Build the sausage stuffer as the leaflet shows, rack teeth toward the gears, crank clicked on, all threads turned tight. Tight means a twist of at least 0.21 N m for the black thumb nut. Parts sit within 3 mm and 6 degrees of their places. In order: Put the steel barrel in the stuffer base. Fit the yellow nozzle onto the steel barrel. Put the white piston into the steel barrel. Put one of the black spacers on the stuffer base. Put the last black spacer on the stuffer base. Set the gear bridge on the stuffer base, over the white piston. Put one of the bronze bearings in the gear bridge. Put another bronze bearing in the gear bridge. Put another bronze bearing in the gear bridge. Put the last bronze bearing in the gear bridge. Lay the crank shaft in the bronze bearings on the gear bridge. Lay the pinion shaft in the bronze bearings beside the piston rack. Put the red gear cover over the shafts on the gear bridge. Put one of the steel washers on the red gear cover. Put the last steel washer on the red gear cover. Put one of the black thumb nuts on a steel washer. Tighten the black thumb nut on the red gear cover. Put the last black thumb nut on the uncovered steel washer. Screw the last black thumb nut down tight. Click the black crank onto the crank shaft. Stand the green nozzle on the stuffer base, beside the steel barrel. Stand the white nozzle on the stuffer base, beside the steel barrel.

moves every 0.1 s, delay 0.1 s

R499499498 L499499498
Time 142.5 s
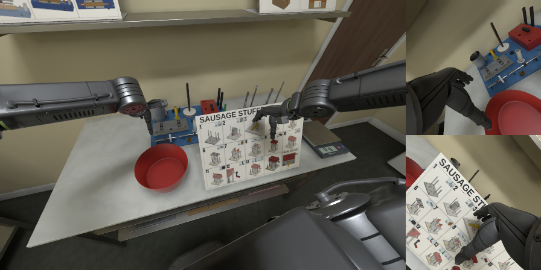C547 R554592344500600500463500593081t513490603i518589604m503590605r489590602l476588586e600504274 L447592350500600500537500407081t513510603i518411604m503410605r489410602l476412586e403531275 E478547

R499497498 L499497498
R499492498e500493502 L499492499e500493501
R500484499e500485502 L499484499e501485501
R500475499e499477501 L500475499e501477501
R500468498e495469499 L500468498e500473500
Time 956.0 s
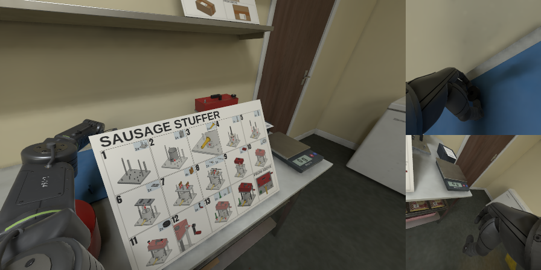C531 R612572291500600500550500587017t514519590i514560591m505537563r491534555l482533550e620540198 L364619405500600500571500429013t514480590i514444591m505463559r492466553l483467548e404563317 E530531

Lm500500497r500500498l500500498
L500500499
Lm500500498r500500498l500500498
Lm500500498r500500498
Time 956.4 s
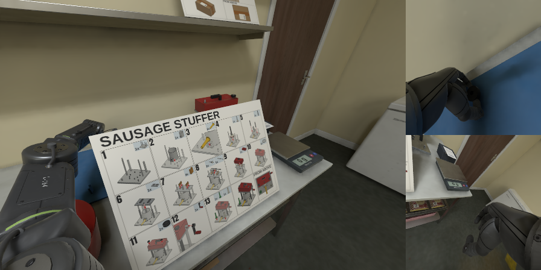C531 R612572291500600500550500587017t514519590i514560591m505537563r491534555l482533550e620540198 L364619405500600500571500429013t514479591i514444591m505463555r492467551l482467546e404563317 E530531

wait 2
L500496499m500499499r500499499l500499499
L500493499
L500489499
L500487498
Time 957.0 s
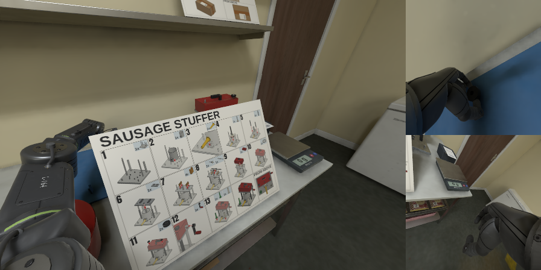C531 R612572291500600500550500587017t514519590i514560591m505537563r491534555l482533550e620540198 L364618405500600499571500429014t514479591i514444592m505462553r492466548l482467544e404562317 E530531

L501484498r499499499l500499499
L501483499
L501487499
hold
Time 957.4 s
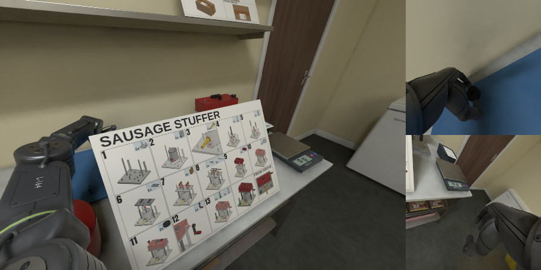C531 R612571291500600500550500587017t514519590i514560591m505537563r491534555l482533550e620540198 L364614404500600499571500429014t514479591i514444592m505462553r491465547l482466543e403561316 E530531

L500496498
hold
hold
hold
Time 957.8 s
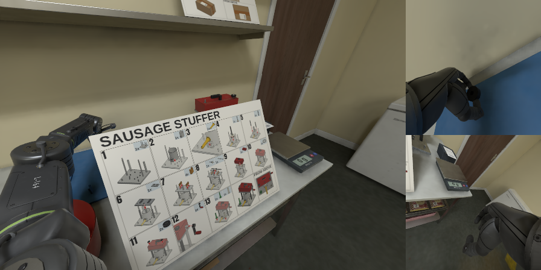C531 R612572291500600500550500587017t514519590i514560591m505537563r491534555l482533550e620540198 L364612404500600499571500429014t514479591i514444592m505462553r491465547l482465543e402560316 E530531

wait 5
L511490501500504500500
L523480503499508500500
L538469506498514499500
L549461508498518499500
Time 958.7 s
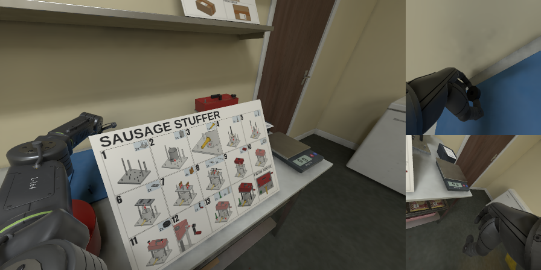C532 R612572291500600500550500587017t514519590i514560591m505537563r491534555l482533550e620540198 L366610405500600499569500427014t514479591i514444592m505462553r491465547l482465543e401560315 E530531

L556459509499521499500
L560460509499523499500
L563464508500524498500
L566467508501525498500
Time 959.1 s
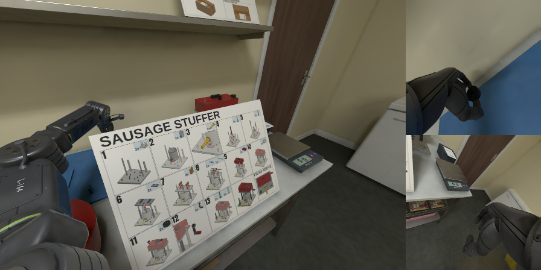C531 R612572291500600500550500587017t514519590i514560591m505537563r491534555l482533550e620540198 L383598408500600497552498414014t514479591i514444592m505462553r491465547l482465543e400557314 E530531

L568470506502525498500
L570474503502525498500
L571479498502525499500
L573484494502525499500e503495501
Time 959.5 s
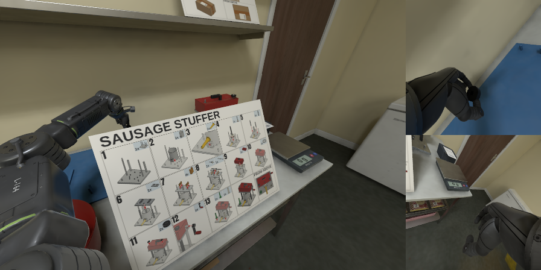C531 R612572291500600500550500587017t514519590i514560591m505537563r491534555l482533550e620540198 L404588411501600499526499404014t514479591i514444592m505462553r491465547l482465543e401555314 E530531

L572491486502524500500e500496500
L571496480501524500500
L569502473500524501500
L567507468500524501500
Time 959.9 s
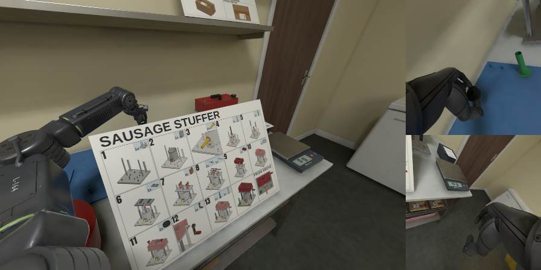C531 R612572291500600500550500587017t514519590i514560591m505537563r491534555l482533550e620540198 L427584408500600501500501400014t514479591i514444592m505462553r491465547l482465543e401554314 E530531

L565512465499524501500
L564516464499525500500
L562520463499525499500
L560522464500525498500
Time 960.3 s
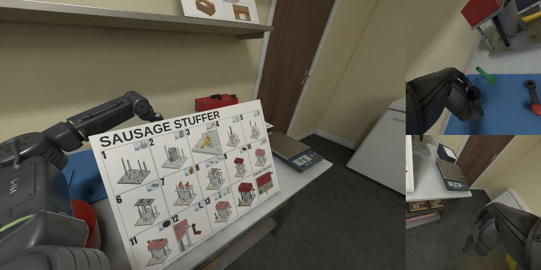C531 R612572291500600500550500587017t514519590i514560591m505537563r491534555l482533550e620540198 L448587398498600501474501404014t514479591i514444592m505462553r491465547l482465543e400555313 E530531

L552522467501522497500
L542520472501518497500
L527514480501512497500
L515507489500506498500
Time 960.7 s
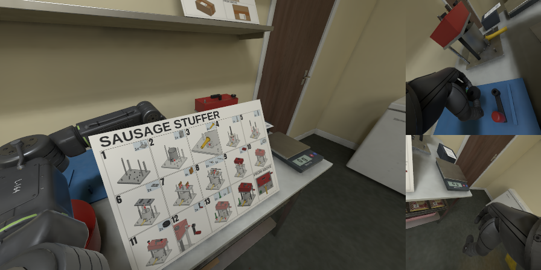C531 R612572291500600500550500587017t514519590i514560591m505537563r491534555l482533550e620540198 L465594387500600503451502413014t514479591i514444592m505462553r491465547l482465543e400557314 E530531

L506503495
hold
hold
hold
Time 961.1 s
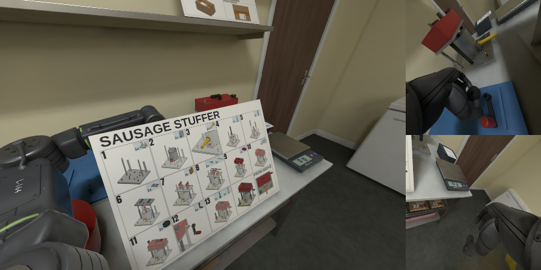C531 R612572291500600500550500587017t514519590i514560591m505537563r491534555l482533550e620540198 L469596385502600503446503416014t514479591i514444592m505462553r491465547l482465543e400557314 E530531

hold
hold
L499499499
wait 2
R500499499 Le502494500
R500496499 L500496499
R500492499e500492501 L500491499e501490501
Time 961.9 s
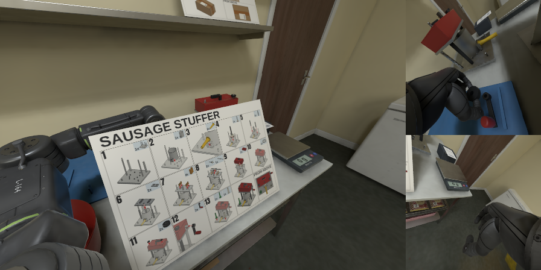C531 R612572291500600500550500587017t514519590i514560591m505537563r491534555l482533550e620540198 L469596385502600503446503416014t514479591i514444592m505462553r491465547l482465543e400557314 E530531

R500486499e500486501 L500486499e501486501
R500481499e500480501 L499481499e501481501
R499476499e500477501 L499476499e501477501
R500472499e500475501 L500472499e501475501
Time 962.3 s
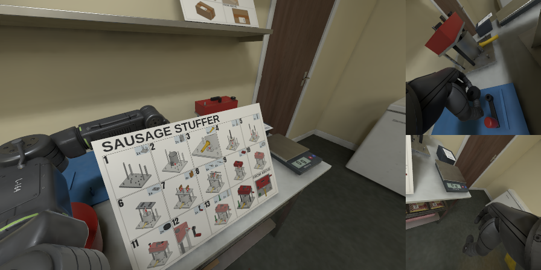C531 R612571291500600500550500587017t514519590i514560591m505537563r491534555l482533550e620541198 L469596385502600503446503416014t514479591i514444592m505462553r491465547l482465543e400557314 E530531

R500469499e500473501 L500468499e501473501
R500469499e500472501 L500468499e501472501
R500469498e500471501 L500469499e501472501
R499469498e500471501 L500469499e501471501
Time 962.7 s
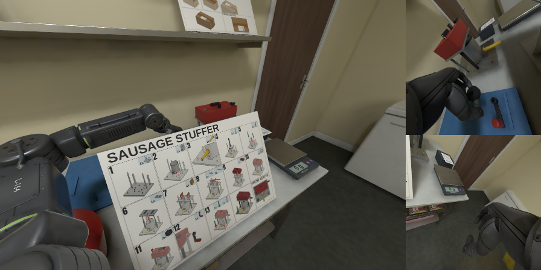C531 R612570291500600500550500587017t514519590i514560591m505537563r491534555l482533550e620541198 L469595385502600503446503416014t514479591i514444592m505462553r491465547l482465543e400557314 E530531

R500470498e500471501 L500470499e501471501
R500471499e500471501 L500471499e501471501
R500473499e500471501 L500473499e501472501
R500472499e500471501 L500472499e501471501
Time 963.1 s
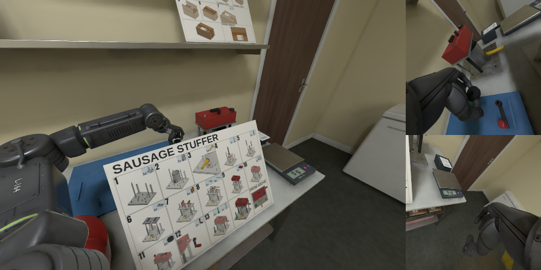C531 R612570291500600500550500587017t514519590i514560591m505537563r491534555l482533550e620541198 L469594385502600503446503416014t514479591i514444592m505462553r491465547l482465543e400557314 E530531

R499471499e500471501 L499471499e501471501
R500471499e500472501 L499471499e501471500
R500472499e500473501 L499472499e501473501
R500473499e500474501 L500472499e501474501
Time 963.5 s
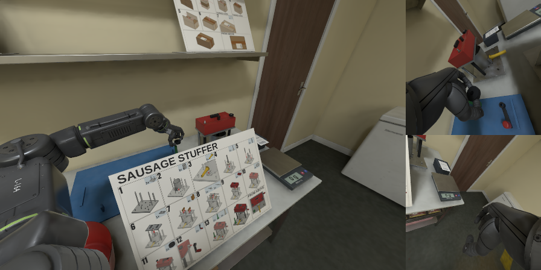C531 R612570291500600500550500587017t514519590i514560591m505537563r491534555l482533550e620541198 L469595385502600502446503416014t514479591i514444592m505462553r491465547l482465543e400557314 E530531

R500474499e500474501 L500473499e501474501
R499474498e500474501 L500473499e501474501
R499474498e500474501 L500473498e501474501
R499473498e500474501 L500473498e501474501
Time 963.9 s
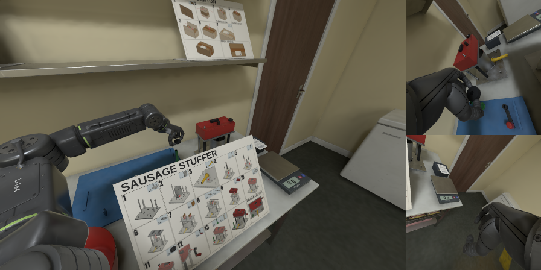C531 R611570291500600500550500587017t514519590i514560591m505537563r491534555l482533550e620541198 L469594385502600503446503416014t514479591i514444592m505462553r491465547l482465543e400557314 E530531

R500474499e500474501 L500473498e501474501
R500474499e500474501 L500474499e501474501
R500474499e500474501 L500474499e501474501
R500474499e500474501 L500474499e501474501
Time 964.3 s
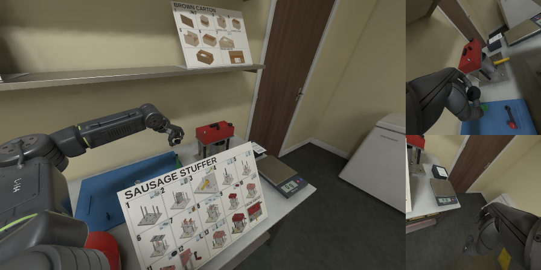C531 R611570291500600500550500587017t514519590i514560591m505537563r491534555l482533550e620541198 L469594385502600503446503416014t514479591i514444592m505462553r491465547l482465543e400557313 E530531

R500475499e500475501 L500475499e501474501
R500476498e500476501 L500475499e501476501
R500475498e500476501 L499475499e501476501
R500476498e500476501 L499476499e501476501
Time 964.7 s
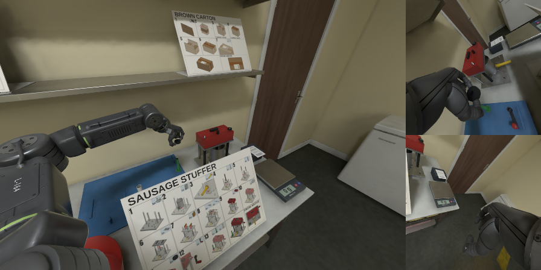C531 R612570291500600500550500587017t514519590i514560591m505537563r491534555l482533550e620540198 L469594385502600503446503416014t514479591i514444592m505462553r491465547l482465543e400557313 E530531

R500475499e500475501 L499475498e501475501
R500476499e500475501 L500475498e501475501
R499475499e500475501 L500475498e501475501
R499475499e500476501 L500475499e501476501
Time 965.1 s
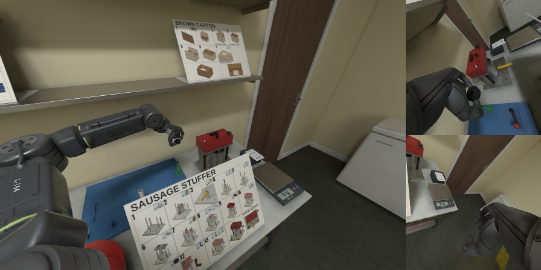C531 R612570291500600500550500587017t514519590i514560591m505537563r491534555l482533550e620541198 L469594385502600503446503416014t514479591i514444592m505462553r491465547l482465543e400557313 E530531

R499476498e500477501 L500476499e501477501
R500477498e501477501 L500476499e501477501
R500477498e501475501 L500477499e501475501
R500479499e501474500 L500479498e501473501
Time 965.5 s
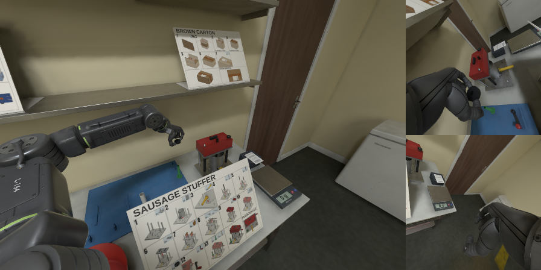C531 R611570291500600500550500587017t514519590i514560591m505537563r491534555l482533550e620541198 L469595385502600503446503416014t514479591i514444592m505462553r491465547l482465543e400557313 E530531

R500482499e500478501 L500482498e501477501
R500487499e500485501 L500486499e501484501
L500491499
hold
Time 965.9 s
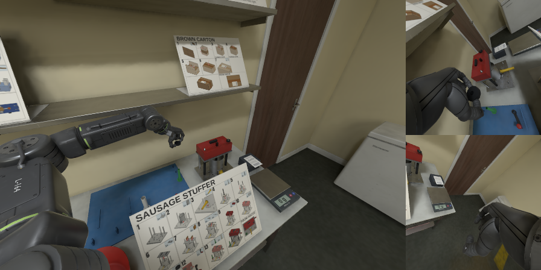C531 R612572291500600500550500587017t514519590i514560591m505537563r491534555l482533550e620541198 L469596385502600503446503416014t514479591i514444592m505462553r491465547l482465543e400556313 E530531

hold
hold
B502498501
B509491505
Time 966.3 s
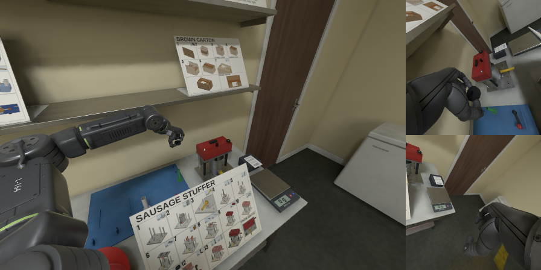C531 R612571291500600500550500587017t514519590i514560591m505537563r491534555l482533550e620540198 L469596385502600503446503416014t514479591i514444592m505462553r491465547l482465543e400556313 E530531

B520481512
B531472518
B538466522
B540464523
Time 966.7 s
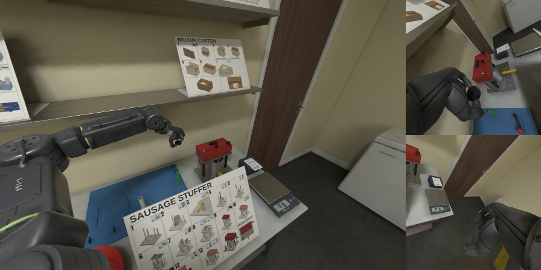C531 R613571291500600500550500587017t514519590i514560591m505537563r491534555l482533550e619540197 L470596385502600503446504416014t514479591i514444592m505462553r491465547l482465543e401556315 E530531

B538466522
B531471519
R492495496 B521481513
B510491506
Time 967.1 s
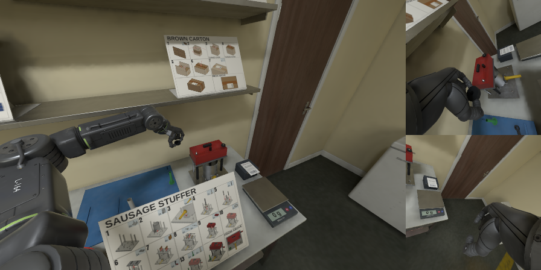C532 R611572291499600500550501587017t514519590i514560591m505537563r491534555l482533550e615540196 L468596384501600502446503416014t514479591i514444592m505462553r491465547l482465543e396556312 E530531

B508493504
Lt499495498i502510495r500499500l500499500 B517486509
B529477517
B538470521
